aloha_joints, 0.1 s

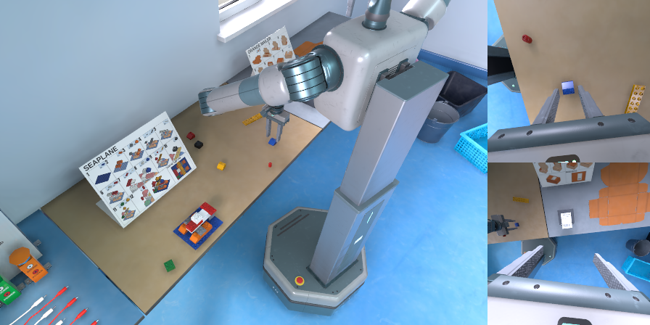R joints -4 124 8 123 121 -75 33, 414 -440 549, 0 0 -100, 0 -100 0, 128. L joints 56 18 -104 104 -129 77 21, 408 15 43, 0 0 -100, 96 27 0, 47. Torso joints 886. Base. Camera -468 846 1168, 54 -40 -74, -59 -80 0
[0.971, 0.310, -1.822, 1.823, -2.258, 1.344, 0.373, 0.37, -0.064, 2.164, 0.141, 2.152, 2.110, -1.304, 0.571, 1.00, 0.886, 0.000, 0.000, 0.000]

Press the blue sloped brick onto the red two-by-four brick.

[0.939, 0.304, -1.831, 1.767, -2.278, 1.301, 0.355, 0.37, -0.064, 2.164, 0.141, 2.153, 2.110, -1.304, 0.572, 1.00, 0.886, 0.000, 0.000, 0.000]
